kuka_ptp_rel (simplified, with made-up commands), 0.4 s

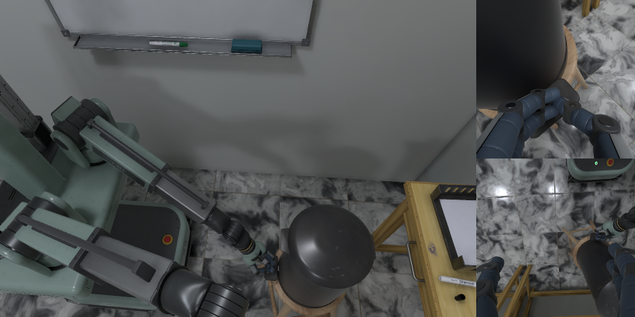R joints 20 115 187 0 -115 -110, 568 -356 970, 0 0 -100, 0 100 0, 126, tips 0 -75 146, 12 74 147, -12 74 147. L joints -25 67 168 -1 -31 71, 669 -113 522, 53 -23 -82, -64 -74 -20, 0, tips 0 6 144, 12 -3 146, -12 -3 146. Torso joints 445. Camera 603 -422 1724, -6 54 -84, 100 8 -2

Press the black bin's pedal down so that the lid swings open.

L: PTP_REL {A1 -0.02, A2 -0.87, A3 4.5, A4 -0.05, A5 0.86, A6 0.07}
